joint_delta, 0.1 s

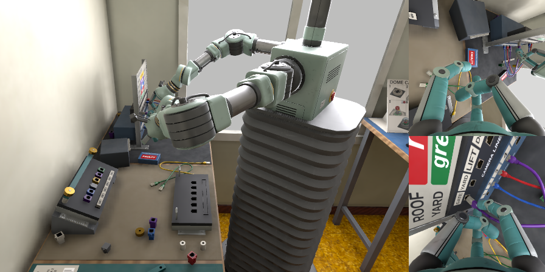R joints 95 -6 -122 71 75 -35 -102, 627 184 159, 49 44 -75, -65 -38 -66, 16, tips 0 28 100, 8 4 146, -8 6 147. L joints 87 91 -110 134 51 -43 -121, 430 365 182, 67 -22 -71, 67 -22 71, 31, tips 0 -29 102, 18 -10 146, -18 -11 147. Torso joints 475. Base. Camera -264 996 697, 51 -72 -48, -80 -60 5

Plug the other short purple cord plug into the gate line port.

R497494500487511502490503t500500500i480499489m520498489 L500500500500500500500499t500500500i500500500m500500500 B500500500
